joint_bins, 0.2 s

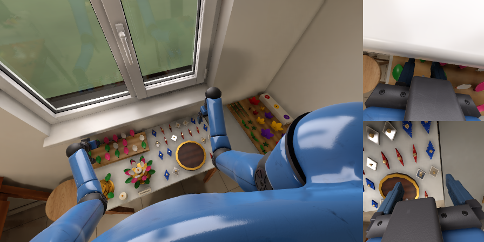R joints 16 18 90 0 -108 -16, 524 -341 964, 0 0 -100, 0 -100 0, 94. L joints 20 18 66 14 -52 -25, 640 378 869, 57 1 -82, 1 -100 -1, 37. Torso joints 791. Base. Camera 97 -23 1705, 52 -18 -83, -33 -94 0

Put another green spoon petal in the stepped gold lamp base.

128 128 127 128 128 128 255 127 137 103 131 144 124 101 128 128 128 128
